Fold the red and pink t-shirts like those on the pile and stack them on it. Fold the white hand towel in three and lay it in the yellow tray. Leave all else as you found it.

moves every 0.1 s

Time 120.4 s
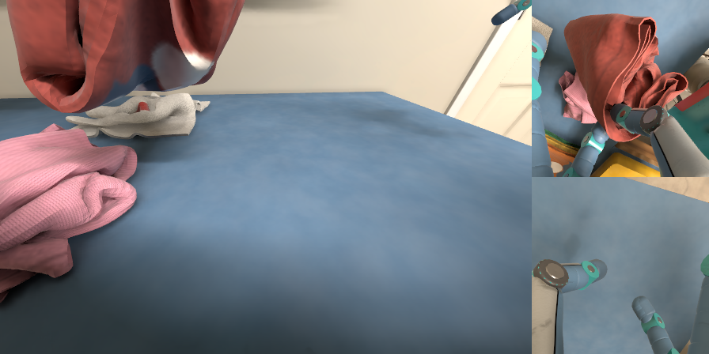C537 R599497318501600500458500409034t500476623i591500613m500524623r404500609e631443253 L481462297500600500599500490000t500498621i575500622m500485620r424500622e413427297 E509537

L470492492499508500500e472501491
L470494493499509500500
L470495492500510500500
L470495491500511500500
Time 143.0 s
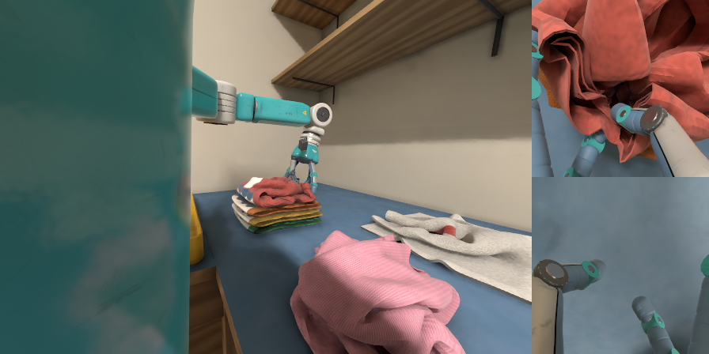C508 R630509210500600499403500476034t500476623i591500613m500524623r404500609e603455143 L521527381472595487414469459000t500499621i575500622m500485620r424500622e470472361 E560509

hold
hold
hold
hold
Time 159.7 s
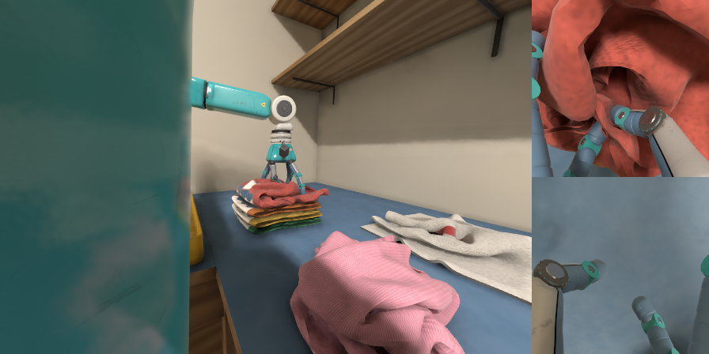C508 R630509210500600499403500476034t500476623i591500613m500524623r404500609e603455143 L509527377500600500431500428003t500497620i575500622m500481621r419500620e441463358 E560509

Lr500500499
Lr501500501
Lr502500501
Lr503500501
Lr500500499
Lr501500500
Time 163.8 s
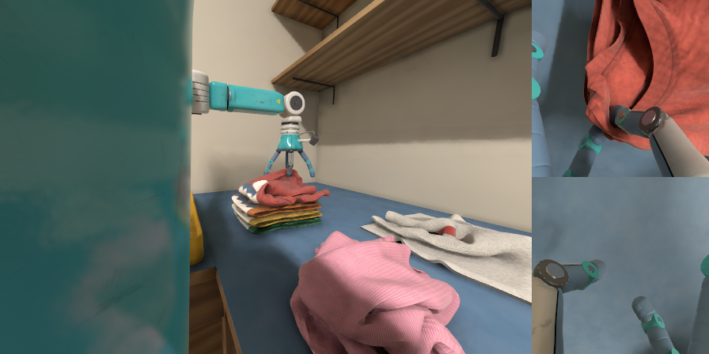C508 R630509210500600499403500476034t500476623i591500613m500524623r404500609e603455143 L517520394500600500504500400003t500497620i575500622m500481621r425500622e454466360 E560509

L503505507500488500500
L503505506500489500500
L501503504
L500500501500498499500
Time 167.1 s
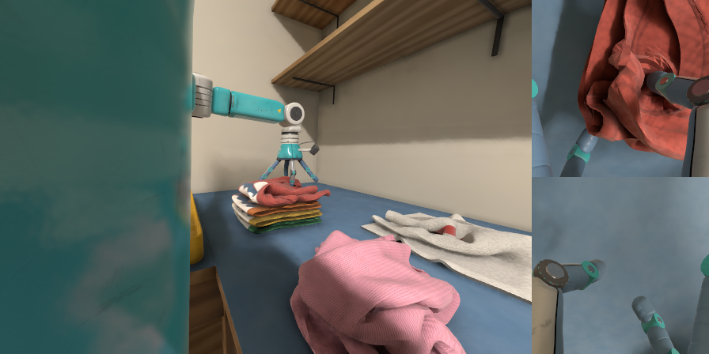C508 R630509210500600499403500476034t500476623i591500613m500524623r404500609e603455143 L518527396500600500510500400061t500537623i593500612m500463623r405500610e455468361 E560509

Li502500498
L499498500t500499500
L499495500500501500500i502500498r497500497
L499490499500502500500i504500496r497500497
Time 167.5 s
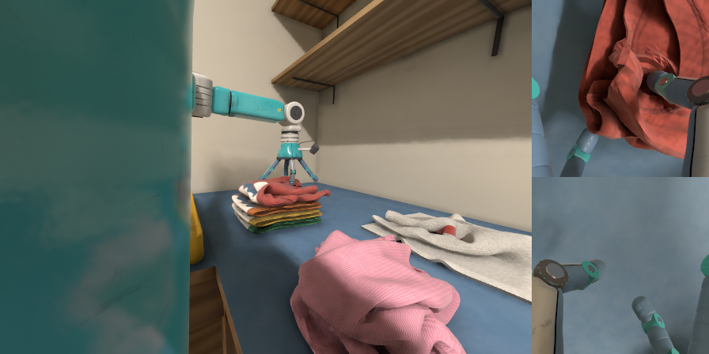C508 R630509210500600499403500476034t500476623i591500613m500524623r404500609e603455143 L517526396500600500509500400060t500537623i591500613m500463623r407500611e455468361 E560509

L499485499500503500500
L499480498500503500500
L499477498500503500500
L498476498500503500500
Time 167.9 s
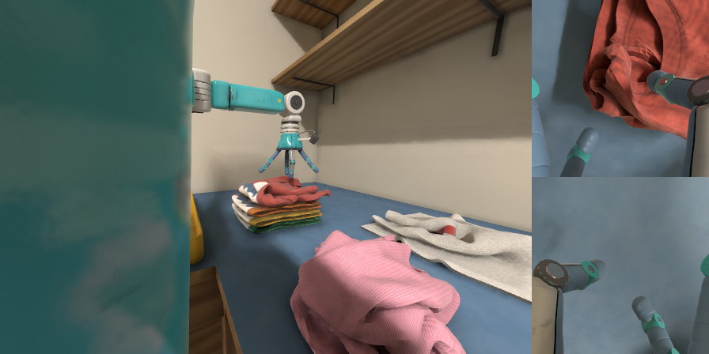C508 R630509210500600499403500476034t500476623i591500613m500524623r404500609e603455143 L517518395500600500504500400060t500537623i592500612m500463623r407500612e455466360 E560509

L499477498500503500500
L499479498500504500500
L499482497500507500500
L498485496500511500500
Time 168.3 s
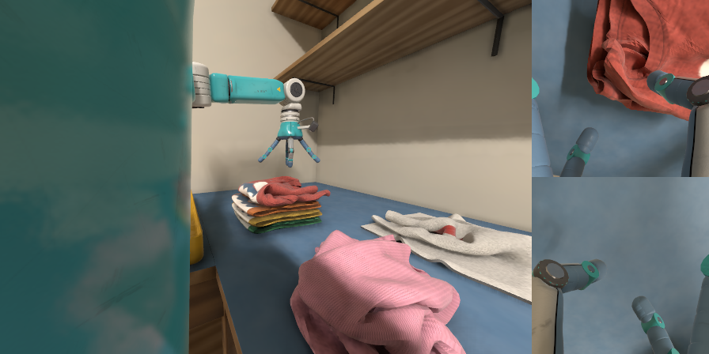C508 R630509210500600499403500476034t500476623i591500613m500524623r404500609e603455143 L517510395500600500498500400060t500537623i592500612m500463623r407500612e455463360 E560509

L497485494500513500500
L497485493500513500500
L496485492500512500500
L496486490500512500500
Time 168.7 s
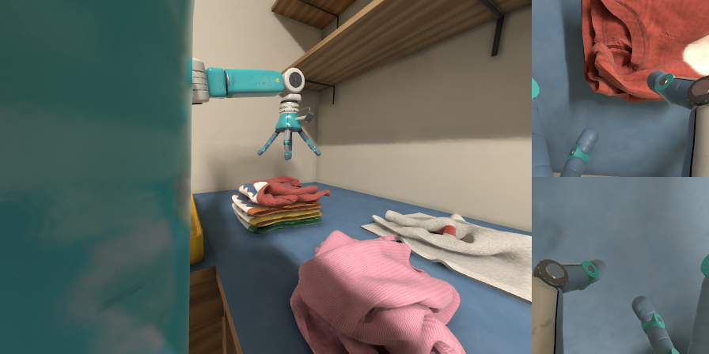C508 R630509210500600499403500476034t500476623i591500613m500524623r404500609e603455143 L516505392500600500479500402060t500537623i592500612m500463623r407500612e453461359 E560509

L496487488500513500500
L496487487500513500500
L495486485500513500500
L494487483500513500500
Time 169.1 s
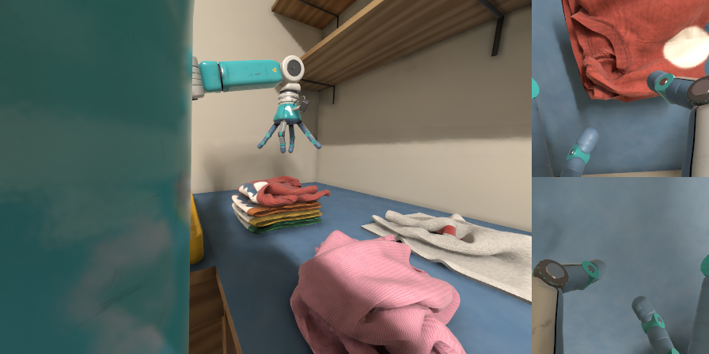C508 R630509210500600499403500476034t500476623i591500613m500524623r404500609e603455143 L514499386500600500458500409060t500537623i592500612m500463623r407500612e450459358 E560509

L493488482500513500500
L493488482500512500500
L493488481500512500500
L493489479500513500500
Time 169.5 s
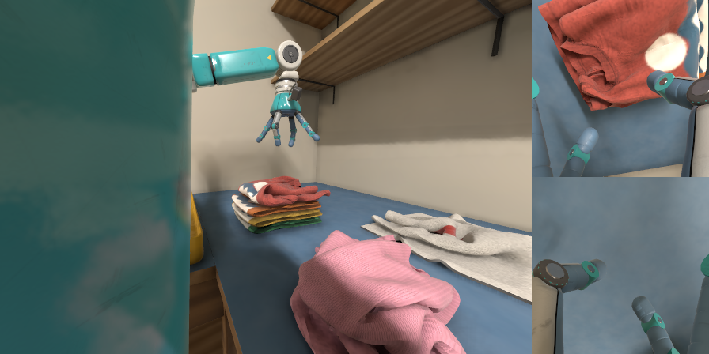C508 R630509210500600499403500476034t500476623i591500613m500524623r404500609e603455143 L512494378500600501442500418060t500537623i592500612m500463623r407500612e446457357 E560509

L493489478500513500500
L492490477499513500500
L492491476499513500500
L492491475500512500500
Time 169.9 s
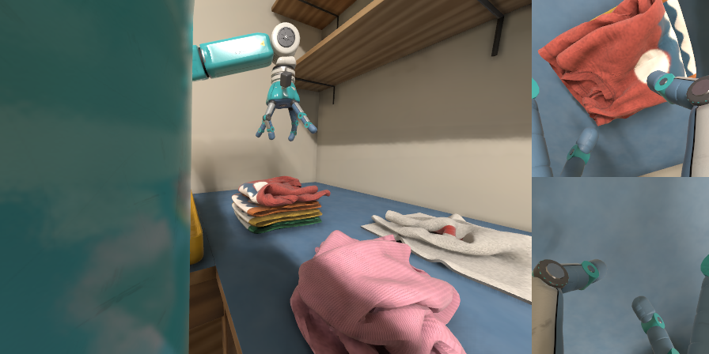C508 R630509210500600499403500476034t500476623i591500613m500524623r404500609e603455143 L509491368500600500427500431060t500537623i592500612m500463623r407500612e442456356 E560509

L491492474500512500500
L491493475500512500500
L495495484500508500500
hold
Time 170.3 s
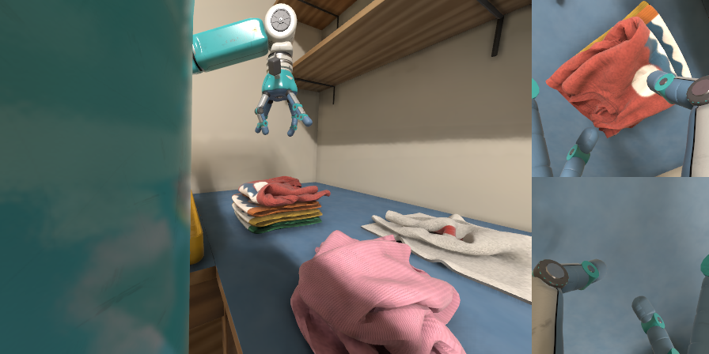C508 R630509210500600499403500476034t500476623i591500613m500524623r404500609e603455143 L507489359500600501419500442060t500537623i592500612m500463623r407500612e438455354 E560509

hold
L499499500
L500499501500499500500t500495500m500504500
L504504506500492500500m500505500
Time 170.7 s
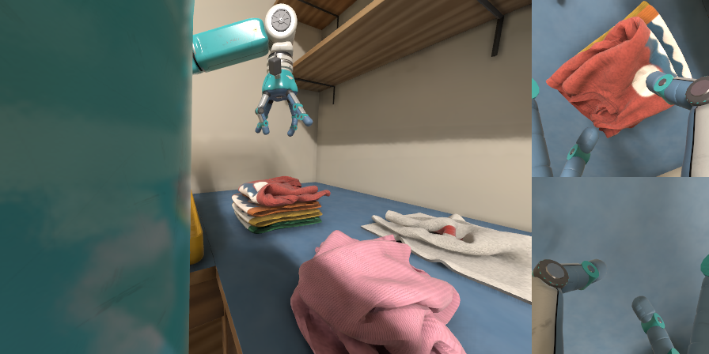C508 R630509210500600499403500476034t500476623i591500613m500524623r404500609e603455143 L507489360500600500420500440056t500534623i592500612m500465623r407500612e438455354 E560509

L509509511500485500500t500495500m500505500
L511511513500482499500t500496499m500506499r497500497
L511511513500482499500t500489497i502500498m500515496r499500499e508502503
L509511512500482500500t500499500i504500496m500501500r498500498e509501503
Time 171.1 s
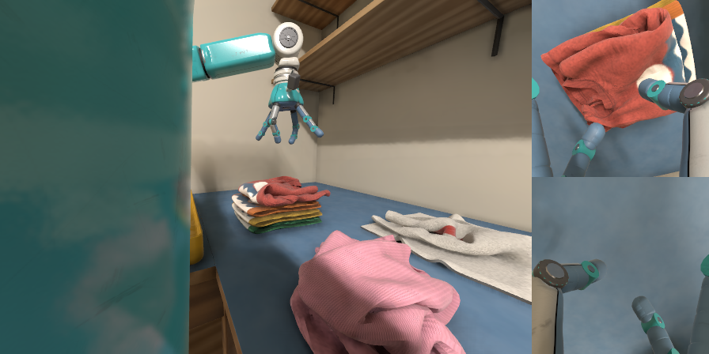C508 R630509210500600499403500476034t500476623i591500613m500524623r404500609e603455143 L511494365500600500435500424043t500528622i592500612m500472622r408500612e442456356 E560509

L509510511500482500500t500502501r496500496e509502503
L509511511500482500500
L509511511500482500500
L509511511500482500500t500501500
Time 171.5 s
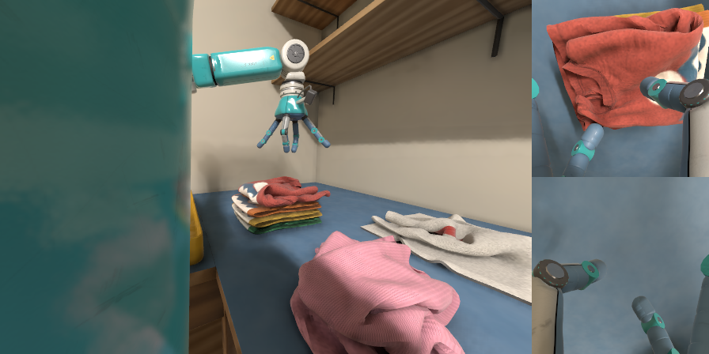C508 R630509210500600499403500476034t500476623i591500613m500524623r404500609e603455143 L516500370500600500461500408047t500530623i592500612m500470623r408500612e446458357 E560509

L508511510500482499500
L508511509500482499500
L507511509501482500500
L507511508501482500500
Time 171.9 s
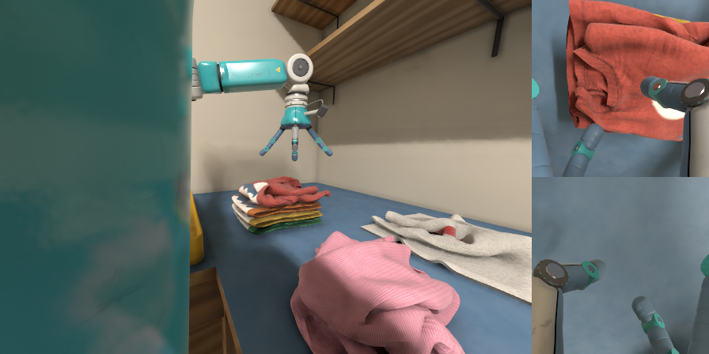C508 R630509210500600499403500476034t500476623i591500613m500524623r404500609e603455143 L519505375500600500487500401047t500530623i592500612m500470623r408500612e449460358 E560509

L507511507500482500500
L506511507500482500500
L506511507500482500500
L506511506500482500500
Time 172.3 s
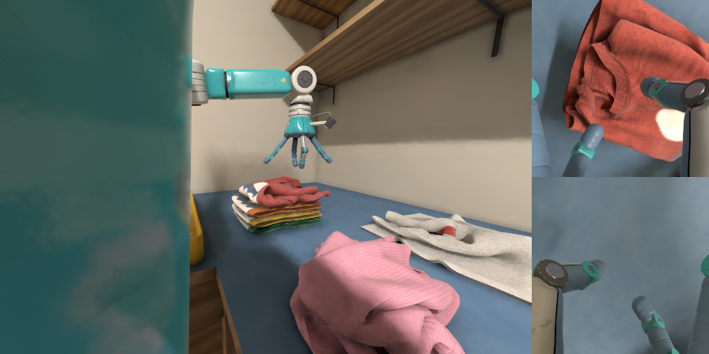C508 R630509210500600499403500476034t500476623i591500613m500524623r404500609e603455143 L522510378500600500515500401047t500530623i592500612m500470623r408500612e453462359 E560509

L505511506500483500500
L505511505500486499500
L505512505501490499500
L505512505501492500500
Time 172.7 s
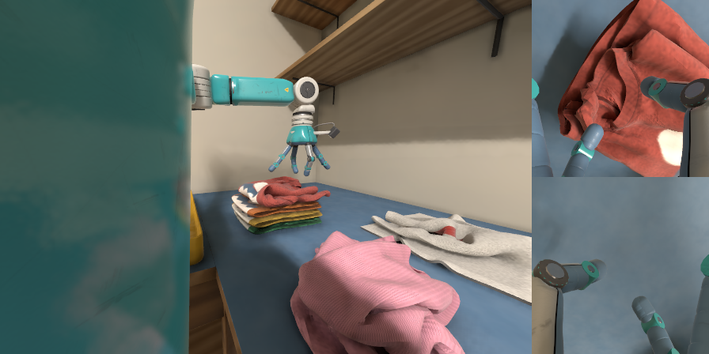C508 R630509210500600499403500476034t500476623i591500613m500524623r404500609e603455143 L525516381500600501533500406047t500530623i592500612m500470623r408500612e455464360 E560509

L505512504500492500500e508502501
L503511503500492500500
L502510502500493500500
L500509501500496500500
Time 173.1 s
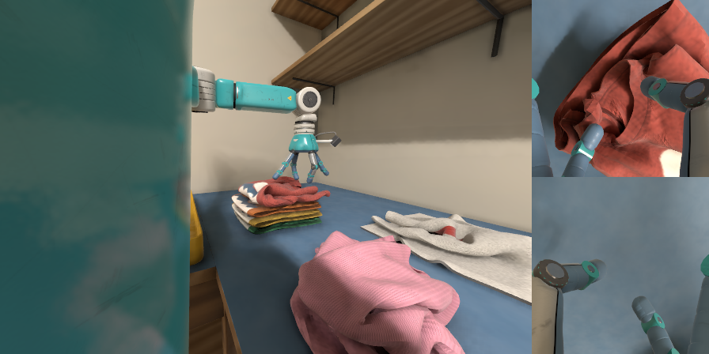C508 R630509210500600499403500476034t500476623i591500613m500524623r404500609e603455143 L526521382500600500543500410047t500530623i592500612m500470623r408500612e458465360 E560509

L500508500
L499507499
L499506499
L499505500
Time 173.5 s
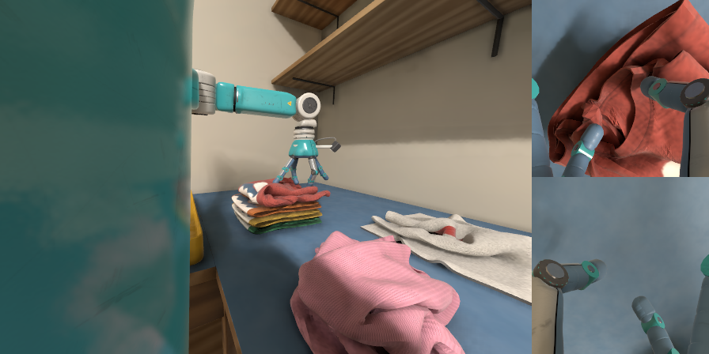C508 R630509210500600499403500476034t500476623i591500613m500524623r404500609e603455143 L526525382500600500543500410047t500530623i592500612m500470623r408500612e458467361 E560509

L500504500
hold
hold
L499499499
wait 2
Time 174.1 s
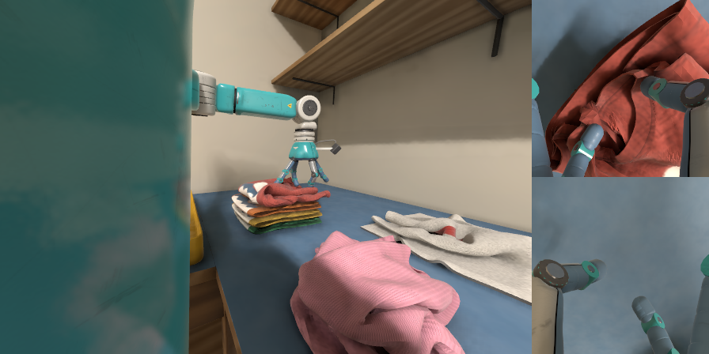C508 R630509210500600499403500476034t500476623i591500613m500524623r404500609e603455143 L526526382500600500543500410047t500530623i592500612m500470623r408500612e458467361 E560509

L499498500
Lt500504500m500496500
L499499500t500513500m500487500
Lt500520500m500479500
L499500500t500525500m500474500
